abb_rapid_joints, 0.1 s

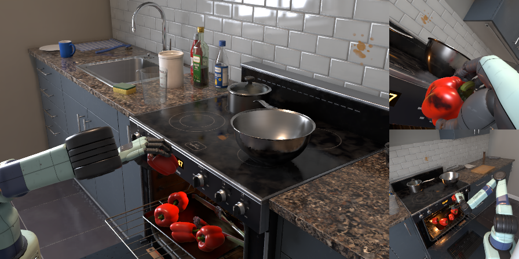R joints 9 66 75 135 12 -98 -57, 400 341 544, 72 35 -59, 58 16 80, 62, tips 16 9 125, 21 85 125, 4 88 126, -12 82 122, -27 84 109. Camera 729 -832 1151, -17 91 -39, 98 18 -1
MoveAbsJ [8.8,65.8,74.8,134.8,11.7,-98.0,-57.5], vmax, fine, tool0;
g_MoveTo 61.9;
Set_thumb [16.2,9.1,124.6];
Set_index [20.8,84.5,125.4];
Set_middle [4.0,87.5,125.6];
Set_ring [-12.3,81.9,121.6];
Set_little [-27.3,83.8,108.9];

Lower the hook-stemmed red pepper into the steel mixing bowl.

MoveAbsJ [11.9,60.8,85.9,128.4,24.8,-93.8,-65.0], vmax, fine, tool0;
g_MoveTo 47.2;
Set_thumb [17.1,26.4,123.4];
Set_index [21.0,75.5,125.4];
Set_middle [4.1,81.6,124.4];
Set_ring [-12.3,81.7,121.6];
